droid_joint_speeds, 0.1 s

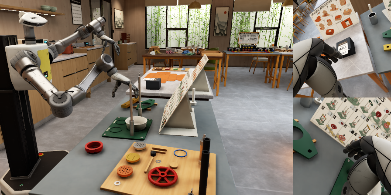R joints 40 47 -28 121 33 -103 62, 642 -286 129, 0 0 -100, 97 -25 0, 104, tips 8 -18 128, 25 121 130, 7 120 131, -11 121 127. L joints 99 76 -66 113 -96 83 -119, 552 199 333, 0 0 -100, -100 0 0, 104, tips 9 10 133, 25 -112 135, 6 -113 135, -11 -113 131. Torso joints 605. Base. Camera 607 -1523 492, 13 95 -29, 99 -13 -1

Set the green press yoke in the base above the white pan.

[0.44, -0.58, -0.44, -0.67, -0.47, -0.28, 0.56, 0.00, 0.000, 0.000, 0.000, 0.000, 0.000, 0.000, 0.000, 0.000, 0.000, 0.000, 0.000, 0.000, 0.00, 0.00, 0.00, 0.00, 0.00, 0.00, 0.00, 0.00, 0.000, 0.000, 0.000, 0.000, 0.000, 0.000, 0.000, 0.000, 0.000, 0.000, 0.000, 0.000, 0.000, 0.000, 0.000, 0.00]
